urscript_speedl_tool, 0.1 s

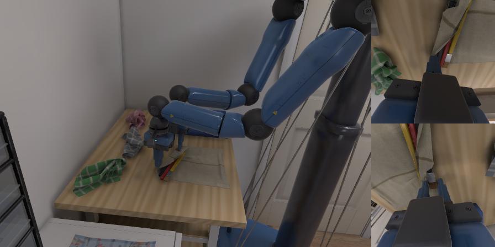R -6 537 882, 0 100 0, -94 0 33, 26. L -67 536 752, 1 100 0, 93 -1 -36, 0. Base. Camera 583, 3 44 90, 100 -6 0

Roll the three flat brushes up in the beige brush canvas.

speedl(in_tool([0.003, 0.001, -0.007, 0.00, 0.00, 0.00]), a=5) # right
rq_move(185) # right
speedl(in_tool([0.000, 0.000, 0.000, 0.00, 0.00, 0.00]), a=5) # left
rq_move(255) # left
set_base([0.000, 0.000, 0.00])
